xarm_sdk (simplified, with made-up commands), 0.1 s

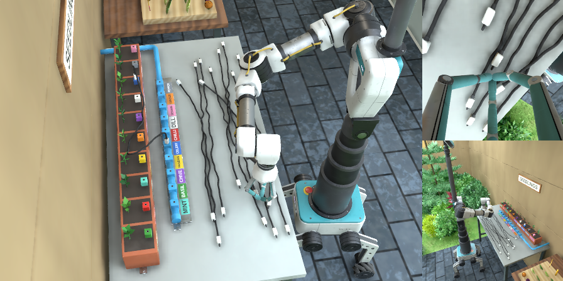R 365 249 829, 0 0 -100, -98 -21 0, 0, tips 0 -7 198, 5 2 198, -5 2 198. Base. Camera 544 1156 2294, 0 -62 -78, -100 0 0
arm.set_servo_cartesian([364.7, 249.0, 829.0, 179.9, -0.1, -77.8])
arm.set_gripper_position(0)
arm.move_thumb(0.0, -7.2, 197.8)
arm.move_index(5.2, 2.3, 197.6)
arm.move_middle(-4.9, 2.4, 197.7)
base.move(0.0, 0.0, 0.0)

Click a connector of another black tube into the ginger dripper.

arm.set_servo_cartesian([365.7, 248.7, 812.7, 180.3, 0.2, -77.6])
arm.set_gripper_position(63)
arm.move_thumb(0.0, -14.2, 199.8)
arm.move_index(12.2, 7.3, 199.6)
arm.move_middle(-11.9, 7.4, 199.7)
base.move(0.0, -0.1, 0.0)
